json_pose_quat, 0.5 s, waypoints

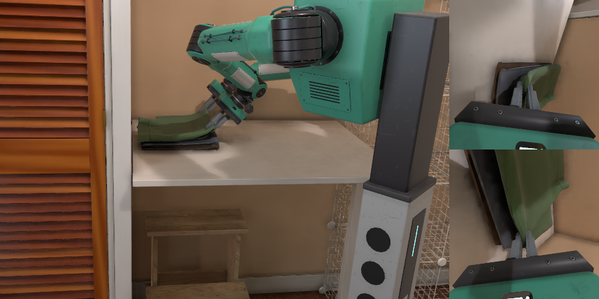R 765 -231 76, 45 52 -72, 47 55 69, 8. L 602 -90 76, 44 53 -72, 46 56 69, 9. Base. Camera -573 1282 620, 59 -74 -33, -77 -64 5
{"right": {"position": [0.765, -0.231, 0.076], "rotation": [0.129, 0.319, 0.872, 0.348], "gripper": 0.008}, "left": {"position": [0.602, -0.090, 0.076], "rotation": [0.128, 0.316, 0.873, 0.350], "gripper": 0.009}, "base": [0.000, 0.000, 0.000]}

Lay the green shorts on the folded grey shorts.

{"right": {"position": [0.756, -0.240, 0.066], "rotation": [0.150, 0.312, 0.847, 0.404], "gripper": 0.006}, "left": {"position": [0.595, -0.099, 0.067], "rotation": [0.149, 0.306, 0.849, 0.405], "gripper": 0.006}}
